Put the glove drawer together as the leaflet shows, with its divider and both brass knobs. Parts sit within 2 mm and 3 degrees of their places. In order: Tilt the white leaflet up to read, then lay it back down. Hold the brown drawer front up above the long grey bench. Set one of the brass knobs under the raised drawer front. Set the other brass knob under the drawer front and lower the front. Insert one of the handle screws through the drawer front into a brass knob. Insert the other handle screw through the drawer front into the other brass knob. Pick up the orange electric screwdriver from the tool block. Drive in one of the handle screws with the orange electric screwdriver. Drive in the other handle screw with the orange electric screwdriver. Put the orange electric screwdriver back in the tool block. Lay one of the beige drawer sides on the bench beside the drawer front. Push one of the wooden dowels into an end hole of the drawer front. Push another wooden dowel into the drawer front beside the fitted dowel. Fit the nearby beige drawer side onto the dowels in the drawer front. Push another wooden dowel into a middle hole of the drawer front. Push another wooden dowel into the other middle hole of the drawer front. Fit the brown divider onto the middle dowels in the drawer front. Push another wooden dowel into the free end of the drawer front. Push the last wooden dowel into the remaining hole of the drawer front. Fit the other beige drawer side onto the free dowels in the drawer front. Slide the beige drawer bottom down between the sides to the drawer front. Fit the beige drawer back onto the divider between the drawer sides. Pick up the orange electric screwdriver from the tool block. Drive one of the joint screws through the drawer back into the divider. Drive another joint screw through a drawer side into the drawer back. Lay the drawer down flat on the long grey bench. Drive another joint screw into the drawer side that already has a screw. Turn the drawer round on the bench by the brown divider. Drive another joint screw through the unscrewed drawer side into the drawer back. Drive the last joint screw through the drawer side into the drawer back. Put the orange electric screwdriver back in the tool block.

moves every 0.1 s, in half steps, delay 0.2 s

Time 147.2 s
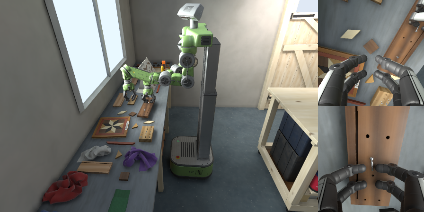C531 R467717633500600500400500510015t518484631i518515630m482516630r482484631e535656669 L431687595500600500597500524015t519515646i518484646m482484646r482515646e506641587

Ri500501500
hold
R501500501t500503500i500497500m500497500r500503500
Rt500505500i500495500m500495500r500505500
Rt500505500m500495500r500505500
Rt500504500i500495500m500495500r500505500
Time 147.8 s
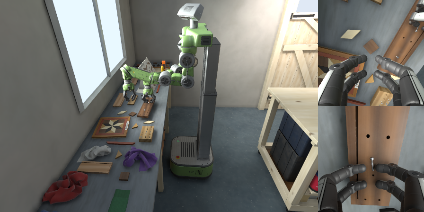C531 R467717633500600500400500509015t518485631i518516630m482516631r482484631e535655669 L431687595500600500597500524015t519515646i518484646m482484646r482515646e506641587

R503498500t500503500i500495500m500495500r500505500
Rt500503500i500495500m500495500r500505500
Rt500504500i500495500m500495500r500505500
Rt500504500i500496500m500496500r500504500
R501500501t500500498i500498498m500498498r500502498
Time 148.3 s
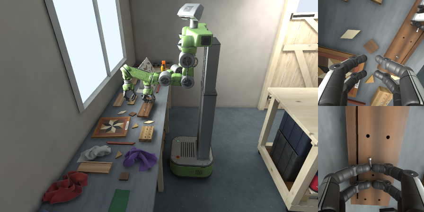C531 R467717633500600500400500509001t519491631i518508631m482508631r482492631e535655669 L431687595500600500597500524015t519515646i518484646m482484646r482515646e506641587

Rt500502497i500494496m500495496r500505496
R501500501
Rm500495497r500505497
Rt500503499
R503498500
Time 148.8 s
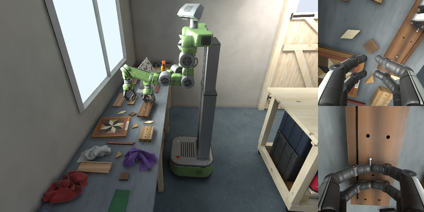C531 R467717633500600500400500510000t519492630i518506630m482506630r482494630e535655669 L431687595500600500597500524015t519515646i518484646m482484646r482515646e506641587

hold
hold
hold
R501492501
R501484501
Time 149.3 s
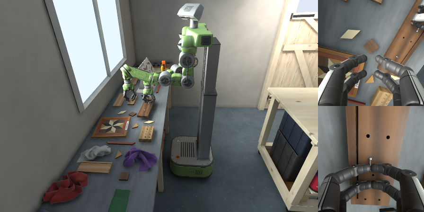C531 R467717633500600500400500509000t519493630i518506631m482506630r482494630e535655669 L431686595500600500597500524015t519515646i518484646m482484646r482515646e506641587

R501480501
R503480500
R503474500
R503466500
R501458501e494488497
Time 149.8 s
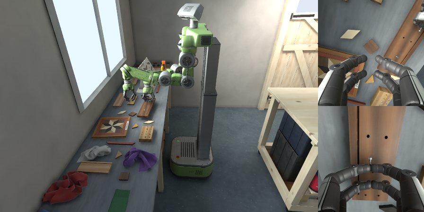C531 R467714633500600500400500510000t519493630i518506631m482506630r482494630e535654669 L431687595500600500597500524015t519515646i518484646m482484646r482515646e506641587

R501456501e493492496
R500470500e494496497
Re494498497
hold
hold
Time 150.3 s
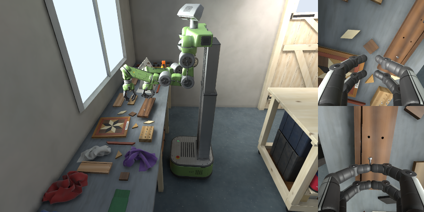C531 R467705633500600500400500510000t519493630i518506631m482506630r482494630e535652669 L431687595500600500597500524015t519515646i518484646m482484646r482515646e506641587

R487484507493500510500 L507496513509492495500
R470468512485500519500 L509494527520484489500
R456460514476500528500 L513490540529478484500
R446462515472500534500e511510514 L514490547533472480500e483482491
R441470519469502540500e514504515 L515490551536468477500e482494490
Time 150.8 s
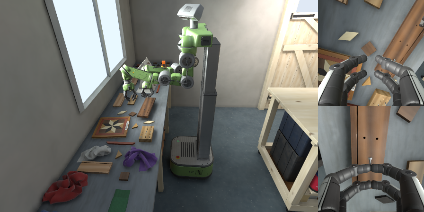C531 R463702634493600495401494510000t519493630i518506631m482506630r482494630e536652671 L432686598504600506596494529015t519515646i518484646m482484646r482515646e505639587

R440478521466502543500e521502516 L517490553539468477500e486502488
R440482521465500544500e524504516 L517488553540468476500e493504487
R441484519465500544500e521506513 L518490552539468474500e498510489
R446484518468502541500e519508512 L515490549538470476500e500514489
R453488517472504537500e515508508 L514492544533474480500e506514492
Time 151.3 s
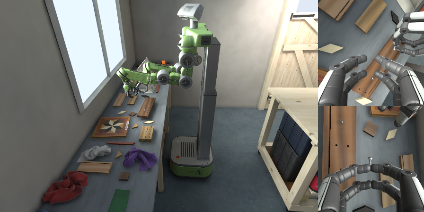C531 R447694637463587469407466516000t519493630i518506631m482506630r482494630e543654677 L436683612516590540581464547015t519516646i518484646m482484646r482515646e503636584

R464492512479502530500 L510494534526480484500e506510495
R476496509485502522500 L509494524519486488500
R487498504491502511500 L507496513510492493500
R496496501i500494496
R503500500499500501500
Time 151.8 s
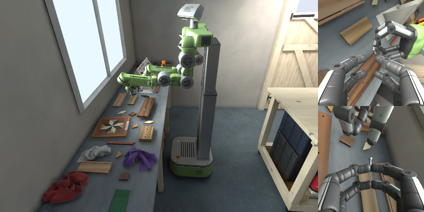C531 R434691640440565452420446527000t519493630i518506631m482506630r482494630e548658680 L439681623520573566562439549015t519516646i518484646m482484646r482515646e504639583

hold
hold
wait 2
R501498499
hold
R501498499
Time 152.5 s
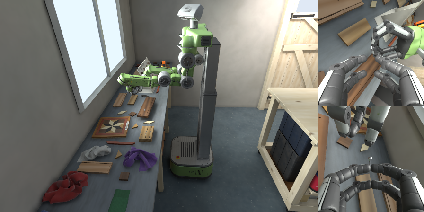C531 R434691640439562451421445528000t519493630i518506631m482506630r482494630e549658680 L439681623519572567561438549015t519516646i518484646m482484646r482515646e504639583

hold
hold
Re500486500 L501504507
L501508516
L501510521
L501510518499500499500
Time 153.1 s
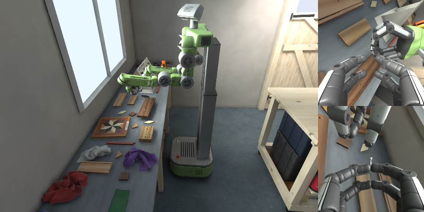C531 R434690640439563451421445528000t519493630i518506631m482506630r482494630e548657680 L439681624519572567561438549015t519516646i518484646m482484646r482515646e504639583

L500504511
hold
L503500500
hold
hold
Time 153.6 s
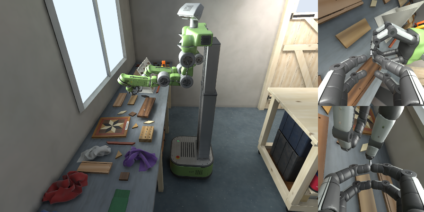C531 R433691640439562451421445528000t519493630i518506631m482506630r482494630e548657680 L439684627520572567561438549015t519516646i518484646m482484646r482515646e503640584

L503502506
L501506510501502501500
L501508513
L501506513
hold
L503500503
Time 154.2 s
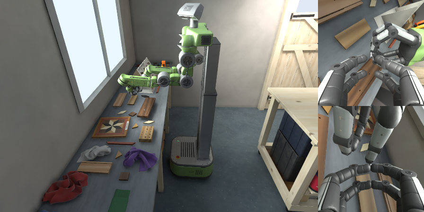C531 R434690640439562451421445528000t519493630i518506631m482506630r482494630e548657680 L439685629520572567561438548015t519516646i518484646m482484646r482515646e503641585

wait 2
Lt500496500i500505500m500504500r500496500
hold
Lt500496500r500496500
Lt500496500i500505500m500504500r500496500
Lt500496500i500505500m500504500r500496500
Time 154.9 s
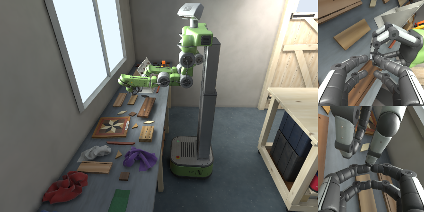C531 R434690640439562451421445528000t519493630i518506631m482506630r482494630e548657680 L439685630520572567561438548009t519513646i518487647m482486646r482513646e503641585

Lt500501500i500500499m500504500r500496500
Li500500499m500504500r500496500
Lm500504500r500496500
Lm500504500
Lt500498499i500503499m500502499r500498499
Lt500495498i500507497m500506497r500493497
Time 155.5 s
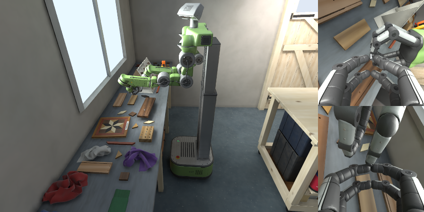C531 R434690640439562451421445528000t519493630i518506630m482506630r482494630e548657680 L439685630520572567561438548007t519512646i518489646m482493647r482507647e503641585

Rt500502500
hold
Li500506498r500494497
hold
hold
Rt500501500i500497498m500497499r500503499
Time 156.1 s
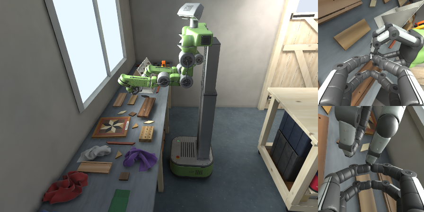C531 R434690640439562451421445528000t519492631i518506631m482506630r482494630e548657680 L439685630520572567561438548004t519510646i518490646m482493646r482505646e503641585

Rt500499500i500499500m500499500r500501500
Ri500501500m500501500r500499500
Rt500498500i500502500m500502500r500498500
Rt500497500i500503500m500502499r500498499
Rt500497500i500504500m500503500r500497500
Rt500492500i500509500m500509500r500491500
